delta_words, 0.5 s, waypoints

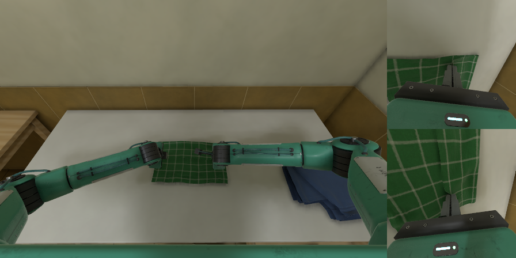R 108 722 445, 0 88 48, 0 -48 88, 2. L -161 720 450, 2 87 49, 4 -49 87, 1. Base. Head 0 49. Camera 1545, 0 75 66, 100 0 0

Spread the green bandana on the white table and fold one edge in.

R up 3 near 3 tipnear 1 open 35 L up 2 near 3 tipnear 2 open 36 B500500500
